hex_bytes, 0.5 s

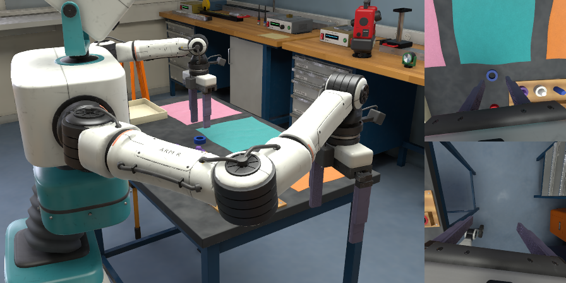R 231 513 829, 0 100 0, 35 0 -94, 128. L -50 575 1551, 0 100 -1, 60 -1 -80, 60. Base. Camera 628, -1 39 92, 100 2 0

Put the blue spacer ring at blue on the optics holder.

80080080080080080000081A7808E1800800800874800800800
